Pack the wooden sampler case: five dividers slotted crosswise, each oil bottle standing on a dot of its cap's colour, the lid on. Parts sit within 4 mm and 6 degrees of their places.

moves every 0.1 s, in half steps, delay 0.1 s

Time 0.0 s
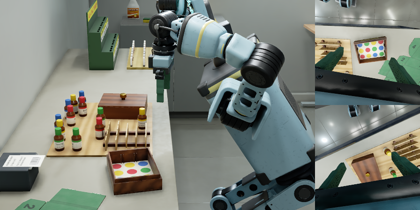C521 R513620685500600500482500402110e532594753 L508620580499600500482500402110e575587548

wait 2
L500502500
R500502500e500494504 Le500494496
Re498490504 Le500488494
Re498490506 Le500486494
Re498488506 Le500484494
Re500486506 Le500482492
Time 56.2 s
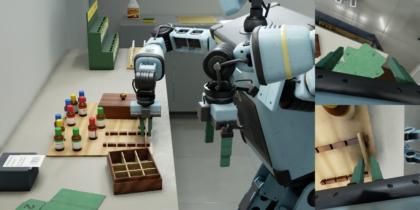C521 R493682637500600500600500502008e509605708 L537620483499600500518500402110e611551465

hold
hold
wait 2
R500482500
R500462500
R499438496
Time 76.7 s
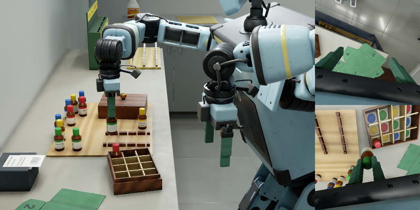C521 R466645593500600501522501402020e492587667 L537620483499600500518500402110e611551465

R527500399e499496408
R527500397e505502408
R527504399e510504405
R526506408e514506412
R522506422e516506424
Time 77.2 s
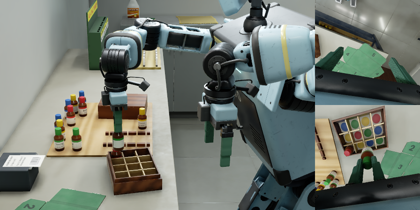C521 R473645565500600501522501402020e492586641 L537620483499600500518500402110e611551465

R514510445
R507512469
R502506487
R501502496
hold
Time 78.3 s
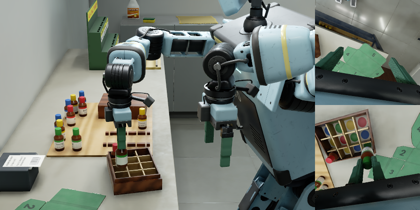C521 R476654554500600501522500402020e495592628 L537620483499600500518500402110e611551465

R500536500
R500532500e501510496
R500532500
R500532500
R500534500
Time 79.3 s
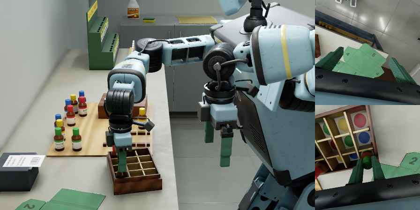C521 R476671554500600501522500402020e495602627 L537620483499600500518500402110e611551465

hold
R500500500500500500517
hold
hold
hold
hold
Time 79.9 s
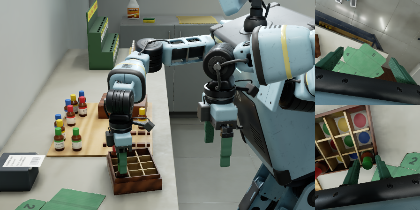C521 R476671554500600500522500402037e495602627 L537620483499600500518500402110e611551465

hold
R500484500
R501466502500500500508
R500448508
R503442524
R506460559e484464562
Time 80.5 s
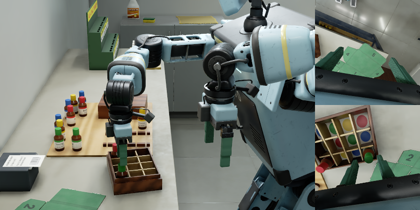C521 R476663555500600500522500402045e495598628 L537620483499600500518500402110e611551465

R508488592e479474594
R511500608e482486608
R511502610e490492610
R511500610e499494609
R511500608e506494607
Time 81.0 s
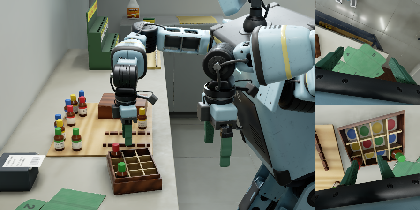C521 R479659581500600500522500402045e491592653 L537619483499600500518500402110e611551465

R513504609e513496603
R511500610e521494602
R511500610
R511502608
R511500608502500499500
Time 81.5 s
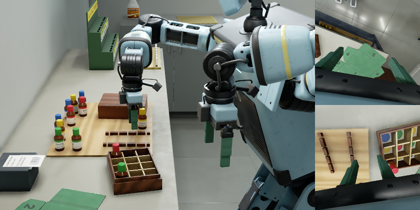C521 R482660611500600500522500402045e495591683 L537620483499600500518500402110e611551465

R511502608e550500593
R511502608
R513502607
R513502609
R511502608
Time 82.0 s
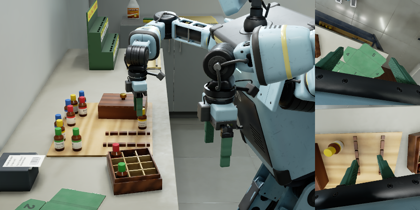C521 R486660641500600500522500402045e510593709 L537620483499600500518500402110e611551465

R510504598
R509506583
R506510559
R503510537
R501508516
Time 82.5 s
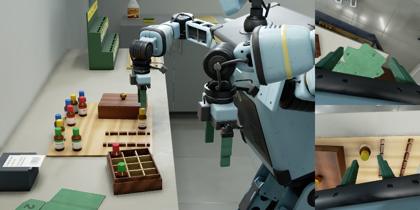C521 R488662663500600500522500402045e529597726 L537620483499600500518500402110e611551465

hold
hold
hold
R499510498
R499522498e495498497
R499528498
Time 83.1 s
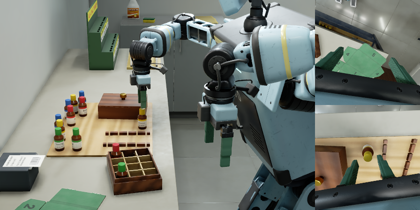C521 R488663664500600501522501402045e531598727 L537620483499600500518500402110e611551465

R497526499
R500526500
R500522500
R500512500
hold
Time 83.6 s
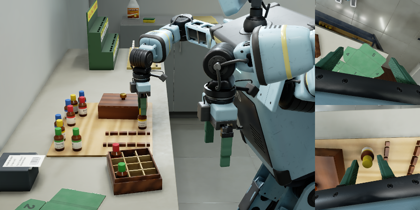C521 R488670664501600501522501402045e529599726 L537620483499600500518500402110e611551465

hold
R502500499500500500460
R500500500500500500460
R500500500500500500464
hold
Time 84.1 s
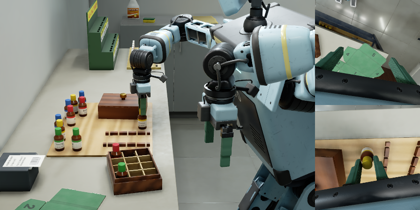C521 R488671664500600501522501402022e529599726 L537620483499600500518500402110e611551465

hold
hold
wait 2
R500484500
R500464500
R498442494
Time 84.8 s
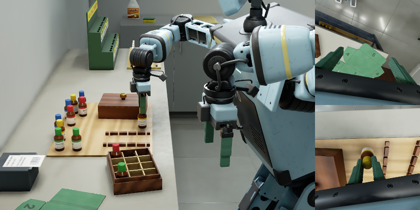C521 R488668664500600501522501402020e530599726 L537620483499600500518500402110e611551465

R497426484
R492422463
R489428438e450462461
R485442419e434460443
R482460407e432464435
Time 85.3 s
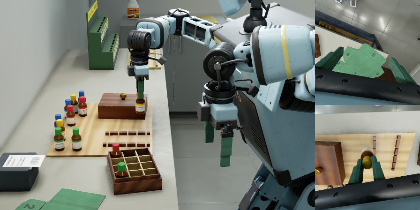C521 R486649654500600501522501402020e524592722 L537620483499600500518500402110e611551465

R482476401e430468423
R480486397
R480496397
R480496395
R480500397
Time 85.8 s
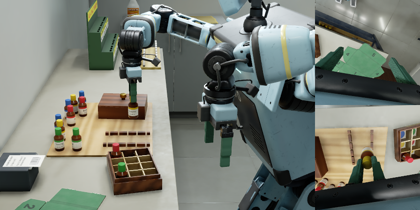C521 R481644626501600501522501402020e505584701 L537620483499600500518500402110e611551465

R480500397e458490406
R480502397e465488402
R480502397
R480502397
R482504401
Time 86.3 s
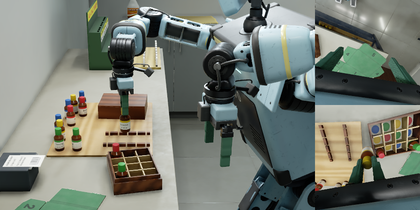C521 R475645597501600501522501402020e494583674 L537620483499600500518500402110e611551465

R482504409
R484506421e498502419
R489510445e500502441
R494512468
R496510489
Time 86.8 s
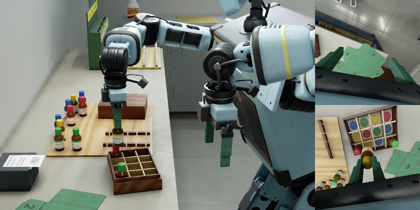C521 R471647577500600501522501402020e492584650 L537620483499600500518500402110e611551465

hold
hold
R502500499
hold
hold
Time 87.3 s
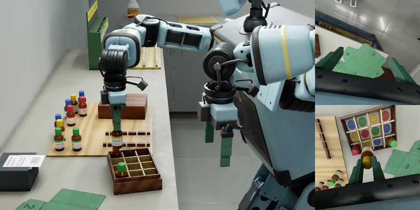C521 R471647576500600501522501402020e492585649 L537620483499600500518500402110e611551465

R501516502
R501534502501500502500
R500546500
R500546500
R500542500
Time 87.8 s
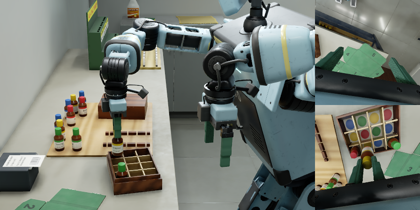C521 R471655576499600501522501402020e491588649 L537620483499600500518500402110e611551465

R500536500
R500534500
R500532500
R500532500
R500532500e499512498
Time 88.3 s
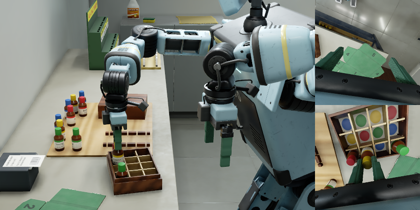C521 R471665576499600501522501402020e491594648 L537620483499600500518500402110e611551465

R500530500e501510496
R500526500e500510494
R500516500
hold
hold
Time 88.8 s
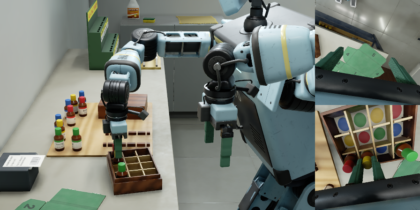C521 R471671576499600501522501402020e491597647 L537620483499600500518500402110e611551465

R500500500500500500517
hold
hold
hold
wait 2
R500484500
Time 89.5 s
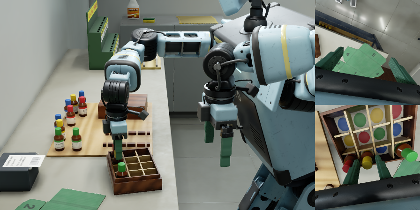C521 R471671576499600501522501402037e491597647 L537620483499600500518500402110e611551465

R499464503500500500508
R495442510
R491432524
R476442551
R464462580e503476568
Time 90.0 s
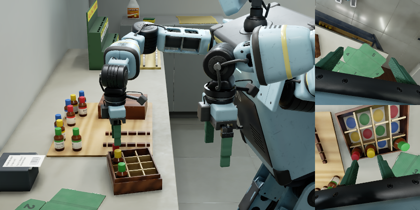C521 R469658580499600501522501402045e491592651 L537620483499600500518500402110e611551465

R456480595e505484578
R455492598e507496577
R457500597e510504572
R457500597e513504569
R455498598e516502564
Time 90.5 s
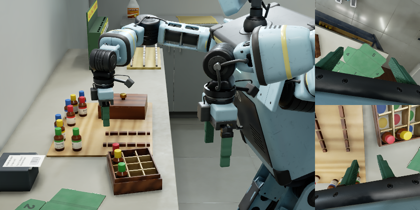C521 R458654606500600501522501402045e492589671 L537620483499600500518500402110e611551465

R455502598e516506558
R455500598499500498500e517506553
R457502597e517506549
R457502597e518506545
R455500596e515506535
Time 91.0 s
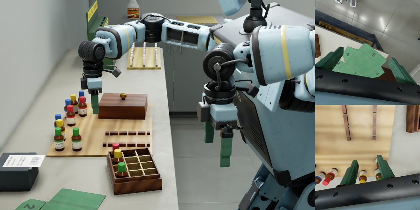C521 R446655633501600501522500402045e497590687 L537620483499600500518500402110e611552465

R455502598e513508529
R456504595e512508526
R460504588e508508518
R467506575e505508511
R477506553
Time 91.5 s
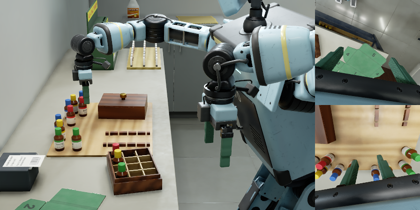C521 R434656659501600501522500402045e500593695 L537620483499600500518500402110e611552465

R485510532
R494510514
R497502503
hold
hold
B500499501
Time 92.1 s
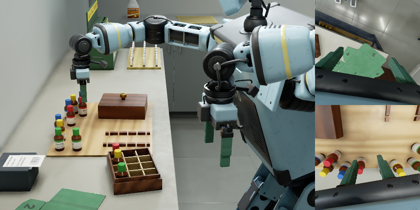C521 R431657665501600501522501402045e501594696 L537620483499600500518500402110e611551465

B502495507
B506488519
B510480532
B513474540
B515472542
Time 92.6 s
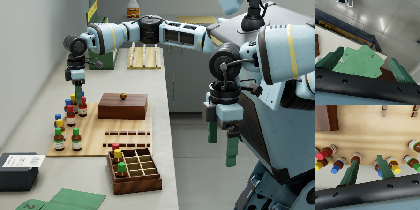C521 R425657660500600501527501404045e492594695 L540620484499600500523500403110e615551471

B514474539
B510480532
B506488520
hold
R504496498
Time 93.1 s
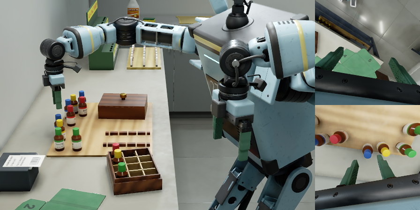C521 R409658648501600501539501408045e471594691 L546620489499600499536500407110e622551485

hold
hold
hold
hold
hold
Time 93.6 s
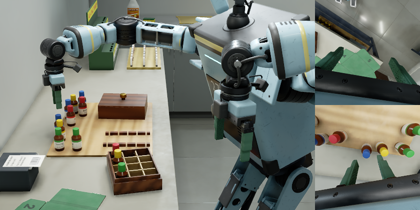C521 R409657648501600501539501408045e472594691 L546620489499600500536500407110e622551485

R500512500
R498526502
R498536504
R498538502
R498536502
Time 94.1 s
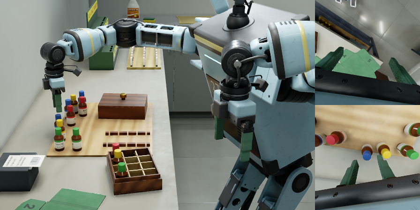C521 R409662648501600501539501408045e471596691 L546620489499600500536500407110e622551485

R500534500
R500528500
R500522500
hold
R500502500
